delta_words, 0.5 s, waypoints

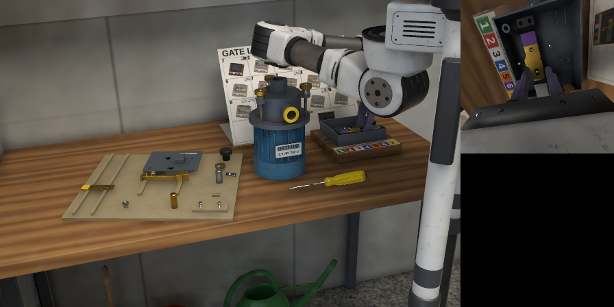R 361 599 1482, -14 99 -4, -26 0 97, 33. Base. Camera 663, -2 41 91, 100 5 0

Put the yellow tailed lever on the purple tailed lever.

R left 1 up 22 tipaway 0 open 1
